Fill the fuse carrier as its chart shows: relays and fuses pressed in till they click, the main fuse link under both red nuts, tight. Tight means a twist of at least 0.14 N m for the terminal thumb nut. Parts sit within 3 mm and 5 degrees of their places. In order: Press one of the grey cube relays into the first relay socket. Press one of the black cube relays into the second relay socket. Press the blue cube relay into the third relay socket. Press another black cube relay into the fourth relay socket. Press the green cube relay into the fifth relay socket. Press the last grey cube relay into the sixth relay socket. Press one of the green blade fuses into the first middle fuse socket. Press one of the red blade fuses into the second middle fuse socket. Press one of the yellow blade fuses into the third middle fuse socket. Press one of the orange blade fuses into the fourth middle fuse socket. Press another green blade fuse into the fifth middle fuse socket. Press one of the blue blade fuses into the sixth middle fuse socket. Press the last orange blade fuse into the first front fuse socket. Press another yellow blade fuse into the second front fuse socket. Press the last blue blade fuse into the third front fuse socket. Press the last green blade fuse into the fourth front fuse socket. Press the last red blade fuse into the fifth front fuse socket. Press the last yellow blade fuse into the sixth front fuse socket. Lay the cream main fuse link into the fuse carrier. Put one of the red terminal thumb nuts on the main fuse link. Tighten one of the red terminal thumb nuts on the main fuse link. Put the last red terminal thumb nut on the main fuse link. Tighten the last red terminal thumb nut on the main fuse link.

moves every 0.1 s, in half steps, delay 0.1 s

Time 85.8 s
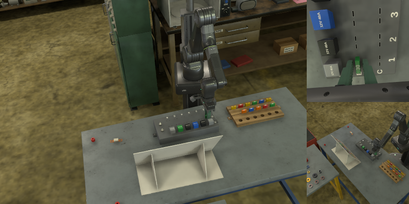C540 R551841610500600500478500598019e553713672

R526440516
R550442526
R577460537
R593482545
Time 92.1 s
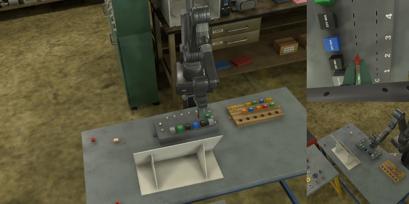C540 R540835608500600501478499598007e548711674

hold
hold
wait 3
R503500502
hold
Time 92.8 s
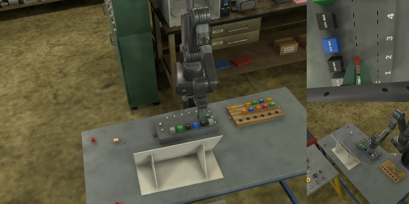C540 R540836608500600500478500598007e548712673

hold
hold
R499502502
R500504503
R500506503
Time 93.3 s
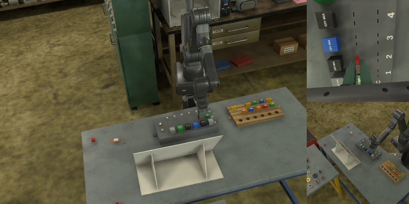C540 R540837608500600500478500598007e548712672

R500506503
R499508502
R499508502
hold
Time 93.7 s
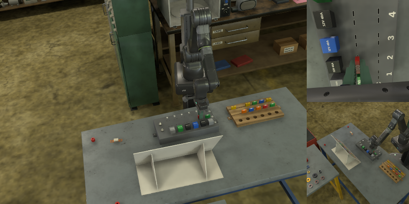C540 R540838608500600500478500598007e548713671

hold
hold
R500506503
R500512503
R500516503
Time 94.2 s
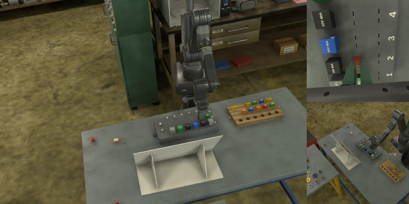C540 R540839608500600500478500598007e548713671

R500516503
R499516502
R499514502
hold
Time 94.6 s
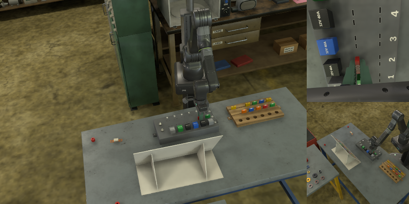C540 R540841608500600500478500598007e548714670

hold
R500504503
R500496503
hold
hold
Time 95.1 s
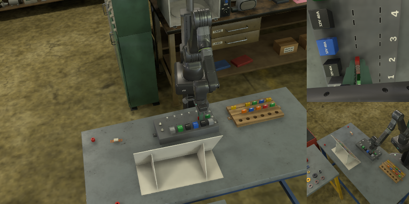C540 R540841608500600500478500598007e548714670

R499496502500500500515
R499496502500500500512
hold
hold
R500496503
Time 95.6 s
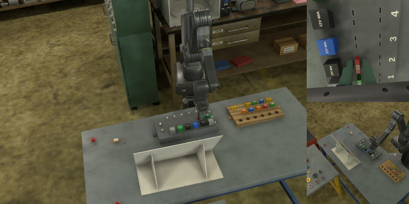C540 R540841608500600500478500598022e548714670

hold
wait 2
R499478502
R505456503
R524440514
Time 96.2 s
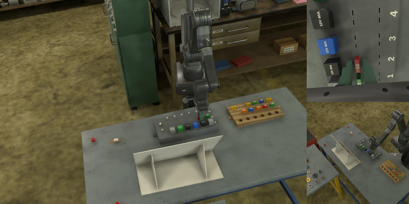C540 R540839608500600500478500598019e548713671

R550442526
R576460538
R594482547
R602494550
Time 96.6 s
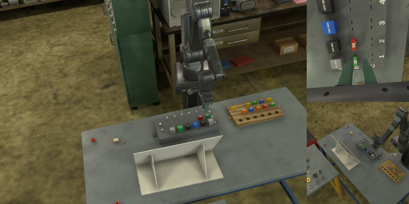C540 R548829611500600500478500598019e551707682

R602498550
R602500550
R602502550
R599510550
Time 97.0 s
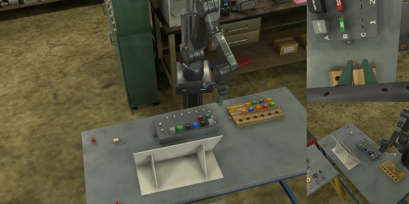C540 R572828623499600500478500598019e559705689

R593522545
R566542531
R536556518
R513550506
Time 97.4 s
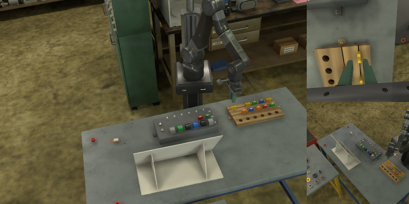C540 R591832632499600500478500598019e568706691

R502532501
R497514500
hold
R499500502
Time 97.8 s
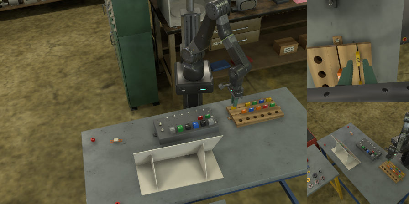C540 R593840633499600500478500598019e572709687

hold
hold
hold
R497498500
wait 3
R496510502
R496520502
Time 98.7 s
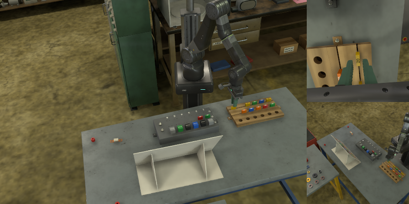C540 R593840633500600500478500598019e572709687

R497524500
R499524502
R499522502
R499516502
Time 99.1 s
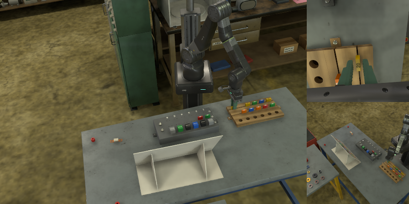C540 R593846633500600500478500598019e574712684

R499508502
hold
hold
R496498502498500499480
hold
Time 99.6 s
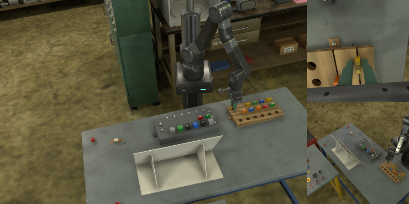C540 R593848633500600500478500598019e576713683

R499500502500500500500
hold
hold
hold
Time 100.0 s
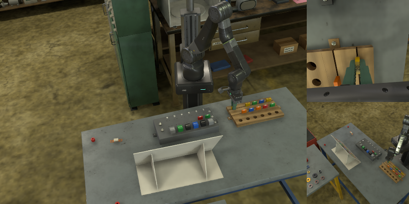C540 R593848633500600500478500598008e575713683

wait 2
R499482502
R497462500
R497436500
R491422499
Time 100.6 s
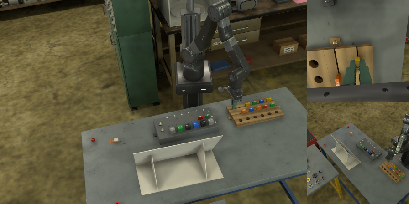C540 R593845633500600500478500598007e574711685

R466424489
R438440476
R418466467
R409486463
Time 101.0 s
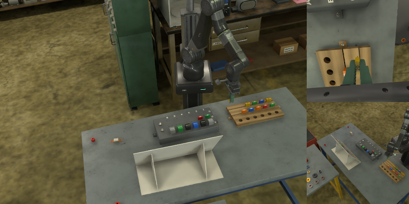C540 R586829630500600500478500598007e565705692

R405496461
R405500461
R405500461
R404500462
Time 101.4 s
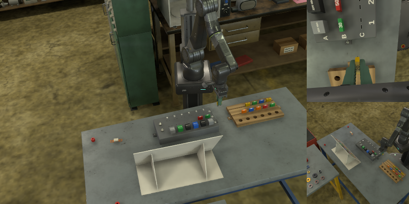C540 R566827621501600500478500598007e557705688

R404498462
R406500463
R407502462
R410508464
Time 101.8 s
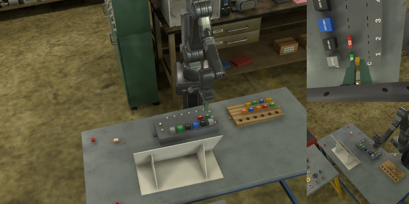C540 R549827614501600500478500598007e549707682

R424522469
R444534478
R471536489
R490528498
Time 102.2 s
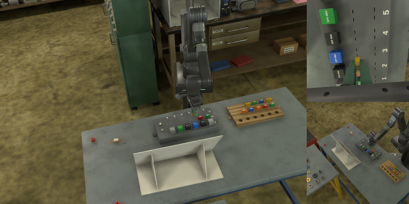C540 R530832606500600500478500598007e543711673

R499514502
R500504503
hold
hold
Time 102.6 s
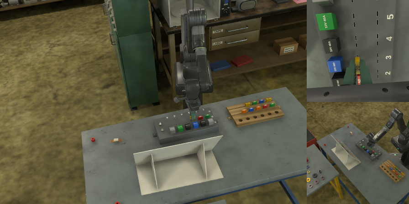C540 R528836605500600500478500598007e543713671

hold
hold
R502498501
R503498502
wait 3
R499502502
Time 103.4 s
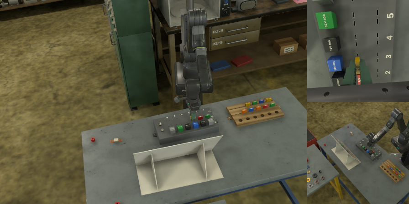C540 R529836605500600500478500598007e543713671

R499506502
R499508502
R499506502
R499506502
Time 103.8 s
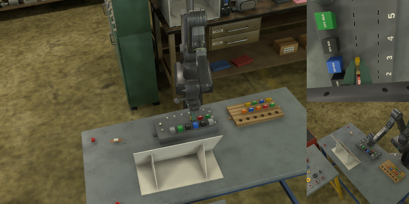C540 R529837605500600500478500598007e543713670

R500508503
hold
hold
hold
R499506502
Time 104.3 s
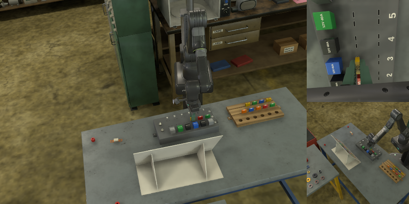C540 R529839605500600500478500598007e543714669

R499512502
R502516501
R502516501
R502518501
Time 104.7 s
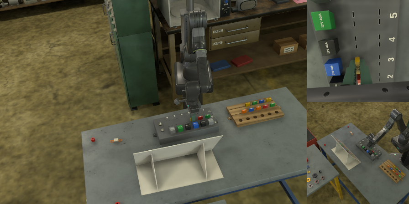C540 R529840605500600500478500598007e543714668

R499516502
hold
hold
R500504500
R500496500
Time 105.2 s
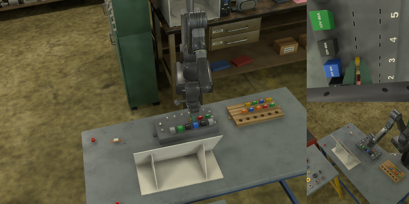C540 R529841605500600500478500598007e543715668

hold
hold
R499496502498500499514
R499496502498500499512
hold
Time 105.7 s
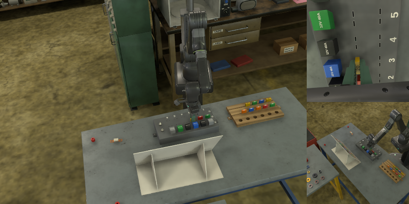C540 R529841605500600500478500598007e543715668

R499496502499500502500
R500498503
hold
hold
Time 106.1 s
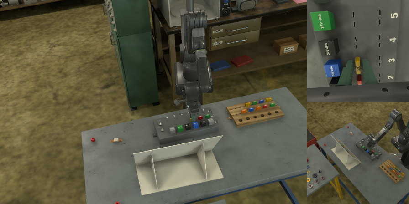C540 R529840605500600500478500598019e543715668

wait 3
R500478503
R505454503
R529440508
R554442513
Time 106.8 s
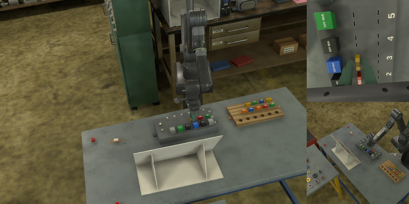C540 R529836606500600500478500598019e543713671

R581462520
R599484523
R605496525
R605498525
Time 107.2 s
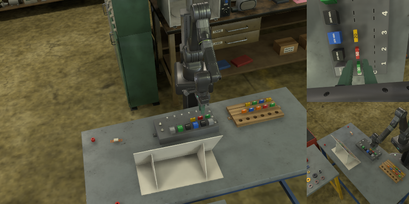C540 R545828609500600500478500598019e549708679

R605498527
R605498527
R605498525
R605500525
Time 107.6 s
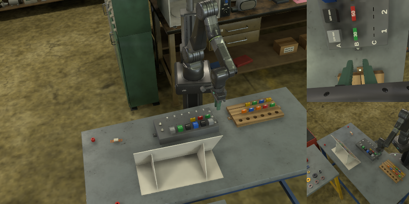C540 R568828614499600500478500598019e559707684

R604500526
R604500526
R603508523
R596522523
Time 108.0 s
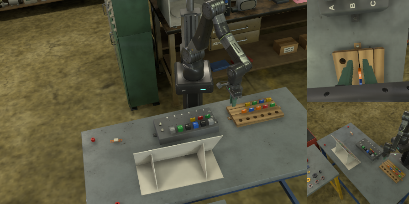C540 R591828620499600500478500598019e568708686

R568542518
R538554509
R512548504
R500532503
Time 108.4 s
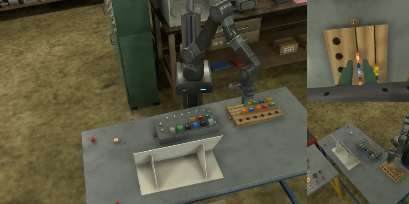C540 R606836623499600500478500598019e578713684

R496516502
hold
R499498502
hold
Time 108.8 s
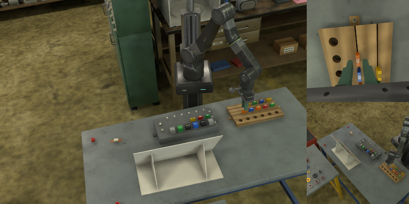C540 R606841623500600500478500598019e580715682

hold
hold
R497498500
R494498501
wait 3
R499508502
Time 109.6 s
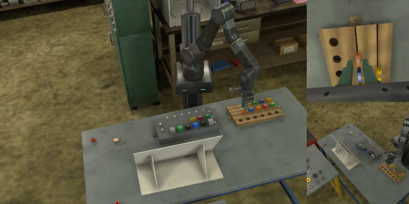C540 R606840623500600500478500598019e579715682

R499520502
R499524502
R498524503
R498520503
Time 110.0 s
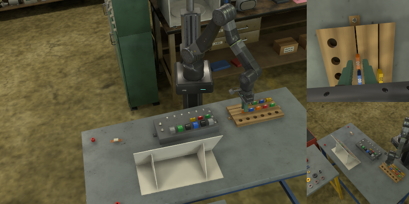C540 R606844623500600500478500598019e581716680

R497516500
R497508500
hold
hold
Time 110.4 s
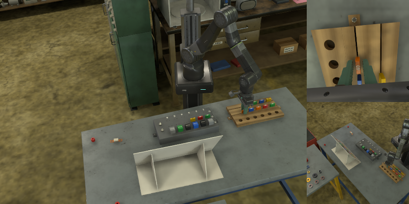C540 R606848623500600500478500598019e582718678

R499498502500500500480
hold
hold
hold
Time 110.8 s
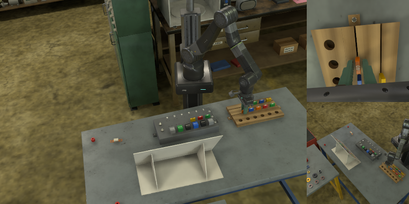C540 R606848623500600500478500598018e582718678

hold
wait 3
R498482503
R498460503
R497436500
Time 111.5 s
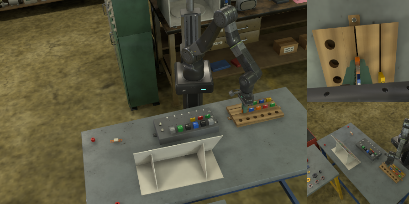C540 R606845623500600500478500598007e582718679

R491422499
R465426495
R435440489
R414464484
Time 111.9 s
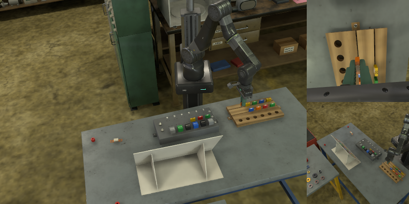C540 R601831622500600500478500598007e575711685

R403484481
R400496479
R400498479
R400500479
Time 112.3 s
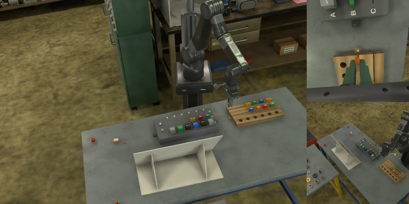C540 R581827617500600500478500598007e565708686

R399500480
R399500480
R402498480
R402498480
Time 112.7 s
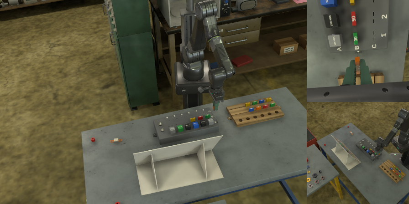C540 R560828613500600500478500598007e556707683

R402498480
R402498480
R402500480
R401502482
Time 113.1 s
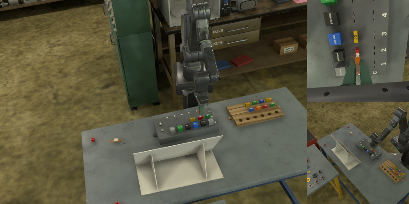C540 R539827608500600500478500598007e548708679

R403508481
R421522484
R442534489
R469536495
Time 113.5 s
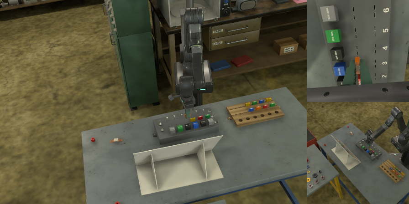C540 R521830604500600500478500598007e539712673

R490528500
R500514503
hold
hold
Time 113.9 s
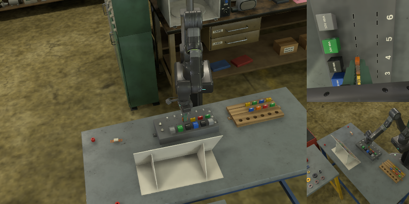C540 R517836603500600500478500598007e537714668

hold
hold
R502500501
R503500502
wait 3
R500502500
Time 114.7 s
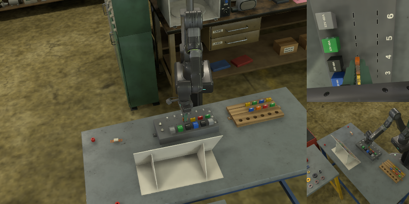C540 R518836603500600500478500598007e538714668

R500504500
R499506502
R500506503
R500508503
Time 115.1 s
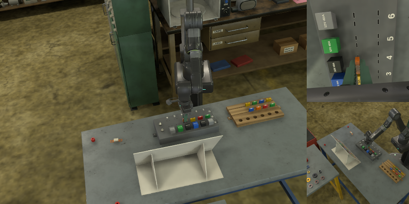C540 R518837603500600500478500598007e537715668

R502508501
hold
hold
hold
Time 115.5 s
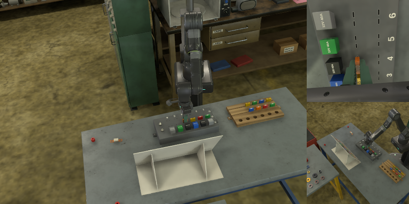C540 R518839603500600500478500598007e537715667

R499506502
R499512502
R500516503
R500516503
R500518503
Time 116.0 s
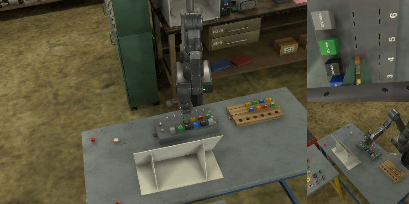C540 R518840603500600500478500598007e537716666

R499516502
hold
hold
R500504503
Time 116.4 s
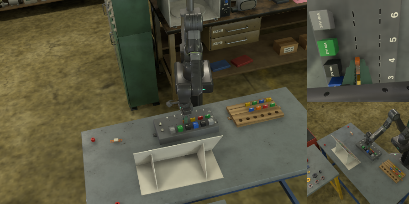C540 R518841603500600500478500598007e537716665

R500498503
R500496503
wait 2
R499496502500500500514
R499496502500500500512
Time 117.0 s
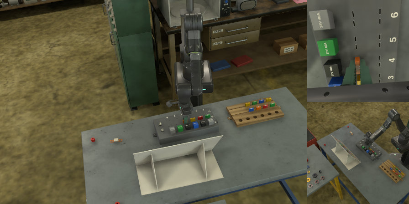C540 R518841603500600500478500598007e537716666

hold
hold
hold
hold
